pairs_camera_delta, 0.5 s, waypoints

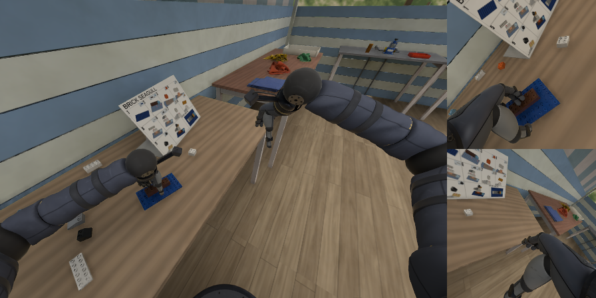R 137 -54 534, 0 74 67, -11 -67 74, 96, tips 15 -12 123, 21 106 124, 4 106 125, -13 107 122, -28 104 102. L -246 146 591, 9 81 57, 62 40 -67, 51, tips 15 -19 124, 25 -87 126, 8 -83 129, -10 -40 66, -21 -40 59. Base. Camera 560, 0 -74 -67

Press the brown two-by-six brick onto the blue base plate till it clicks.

R: position x=+0 y=+0 z=+0 | L: position x=-19 y=-10 z=+20 rotation rx=+5.3 ry=-3.0 rz=+3.3 grip=-6 thumb thumb_x=+0 thumb_y=+1 thumb_z=+0 index index_x=-1 index_y=+9 index_z=+0 middle middle_x=-2 middle_y=+5 middle_z=-3 ring ring_x=+0 ring_y=+0 ring_z=+0 little little_x=+1 little_y=+0 little_z=+0 | base forward=+0 left=+0 turn_left=+0.0
